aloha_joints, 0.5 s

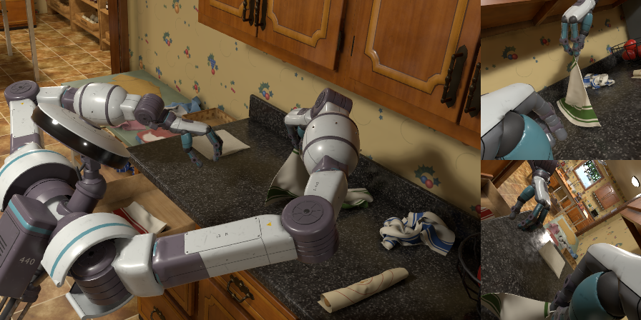R joints -34 141 89 82 129 -60 -61, 836 -57 1176, 36 18 -92, -11 98 15, 0, tips 21 50 154, 30 62 155, 4 62 155. L joints -23 104 69 130 82 -35 40, 656 189 1057, 21 -38 -90, -84 40 -37, 35, tips 21 -30 153, 30 -86 154, 6 -86 154. Torso joints 304. Base. Camera -305 -1171 1957, 55 68 -47, 79 -60 6
[-0.405, 1.818, 1.208, 2.261, 1.426, -0.616, 0.690, 0.30, 0.021, -0.030, 0.153, 0.030, -0.086, 0.154, 0.006, -0.086, 0.154, -0.595, 2.461, 1.560, 1.432, 2.258, -1.055, -1.066, 0.00, 0.021, 0.050, 0.154, 0.030, 0.062, 0.155, 0.004, 0.062, 0.155, 0.304, 0.000, 0.000, 0.000]

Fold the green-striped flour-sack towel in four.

[-0.401, 1.818, 1.211, 2.261, 1.429, -0.620, 0.689, 0.30, 0.021, -0.031, 0.153, 0.030, -0.086, 0.154, 0.006, -0.086, 0.154, -0.491, 2.462, 1.593, 1.435, 2.315, -1.117, -0.928, 0.00, 0.025, 0.085, 0.137, 0.028, 0.039, 0.143, 0.007, 0.050, 0.148, 0.302, 0.000, 0.000, 0.000]
